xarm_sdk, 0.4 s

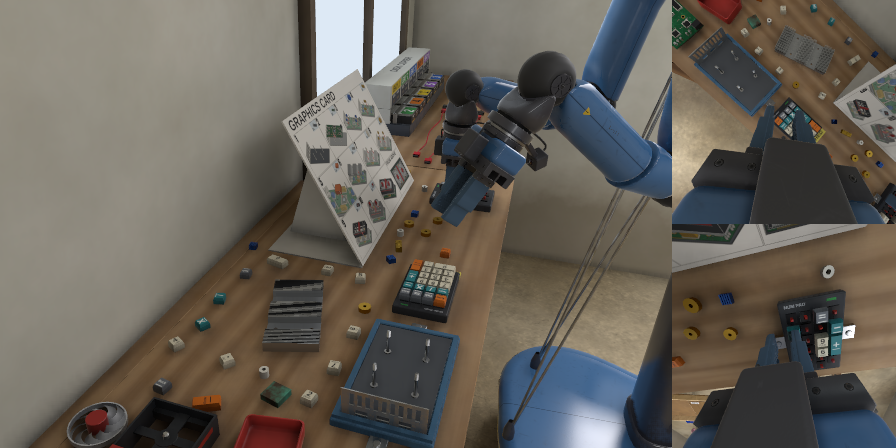R 420 -16 45, 2 1 -100, -8 -100 -1, 22. L 406 393 191, 50 27 -82, 48 -88 0, 28. Base. Camera 372 1162 564, 23 -85 -47, -97 -26 0
right.set_servo_cartesian([420.5, -15.9, 44.6, -179.3, -0.9, -4.9])
right.set_gripper_position(196)
left.set_servo_cartesian([406.3, 393.5, 191.0, 179.8, -34.5, 28.7])
left.set_gripper_position(257)
base.move(0.0, 0.0, 0.0)

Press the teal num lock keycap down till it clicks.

right.set_servo_cartesian([420.9, -19.6, 51.4, -179.5, -0.3, -4.6])
right.set_gripper_position(191)
left.set_servo_cartesian([409.8, 393.6, 190.2, 179.9, -34.3, 28.6])
base.move(0.2, 0.2, 0.0)
